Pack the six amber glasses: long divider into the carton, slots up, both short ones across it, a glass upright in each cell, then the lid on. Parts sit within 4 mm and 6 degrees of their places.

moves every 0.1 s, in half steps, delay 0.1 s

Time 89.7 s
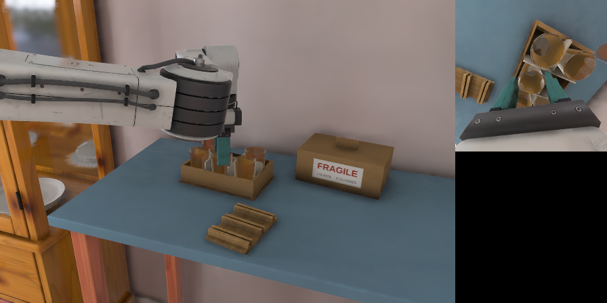C523 R493598467500600500486500599059e484537382

hold
R499496499
R499480499
R501460499
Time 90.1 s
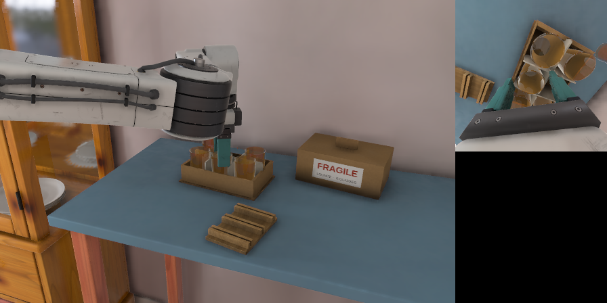C523 R493598467500600500486500599072e484537382

R500438500
R500426500e506460503
R500434500e504460504
R500450500e503468503
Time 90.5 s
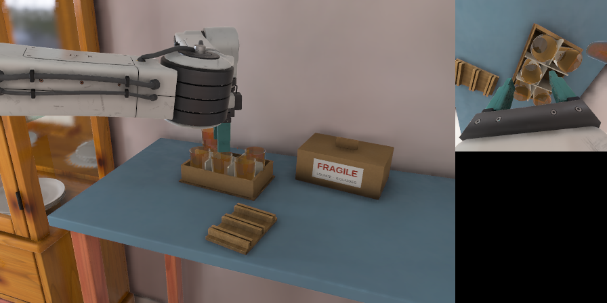C523 R493585467500600500486500599072e485529381

R500472500
hold
hold
hold
